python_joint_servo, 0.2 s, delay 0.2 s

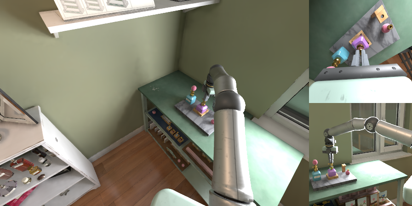R joints -11 65 -7 44 6 72 70, 746 109 162, 0 0 -100, -90 -44 0, 6. Torso joints 541. Base. Camera 6 182 794, 64 27 -72, 39 -92 0
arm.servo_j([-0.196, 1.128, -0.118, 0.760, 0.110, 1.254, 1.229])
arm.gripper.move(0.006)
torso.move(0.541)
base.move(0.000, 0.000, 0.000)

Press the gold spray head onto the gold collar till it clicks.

arm.servo_j([-0.197, 1.140, -0.118, 0.763, 0.111, 1.239, 1.231])
arm.gripper.move(0.000)
